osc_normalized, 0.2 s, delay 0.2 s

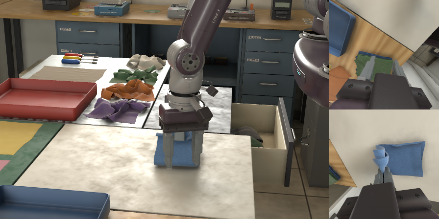R 449 -6 882, -1 32 -95, 0 -95 -32, 7. L 412 331 974, 0 0 -100, -94 -35 0, 50. Base. Camera 329 1336 1456, 11 -93 -34, -99 -13 2

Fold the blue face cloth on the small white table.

[-0.004, -0.071, -0.036, 0.070, -0.004, -0.013, 0.91, 0.000, 0.000, 0.000, 0.000, 0.000, 0.000, -0.07, 0.000, 0.000, 0.000]
